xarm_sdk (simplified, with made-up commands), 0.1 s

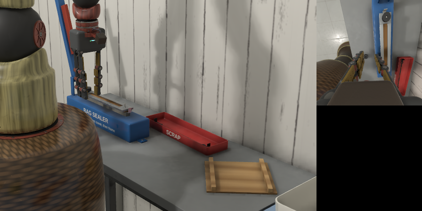R 341 306 132, 0 0 -100, 100 6 0, 36. Camera -273 -989 576, 52 79 -33, 84 -55 0
arm.set_servo_cartesian([340.8, 306.2, 131.6, 179.9, -0.2, 93.7])
arm.set_gripper_position(234)

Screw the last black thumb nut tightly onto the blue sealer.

arm.set_servo_cartesian([330.7, 281.2, 121.1, 180.1, 0.0, 103.7])
